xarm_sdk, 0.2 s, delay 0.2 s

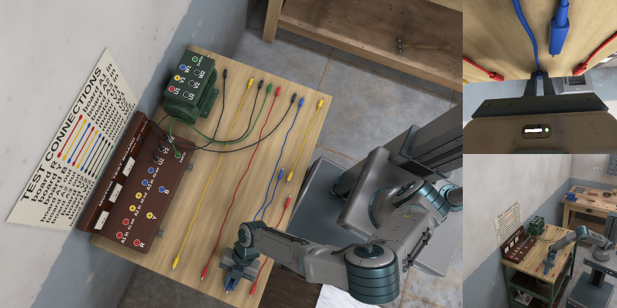R 512 -349 16, 70 8 -71, -12 99 -1, 12. Base. Camera 440 -411 1171, -25 -12 -96, -49 87 2
arm.set_servo_cartesian([511.6, -348.9, 15.6, -179.0, 44.8, -172.4])
arm.set_gripper_position(92)
base.move(0.0, 0.0, 0.0)

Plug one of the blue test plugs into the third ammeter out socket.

arm.set_servo_cartesian([509.0, -356.0, 39.4, -179.2, 42.5, -171.8])
arm.set_gripper_position(46)
base.move(0.2, 0.0, 0.0)
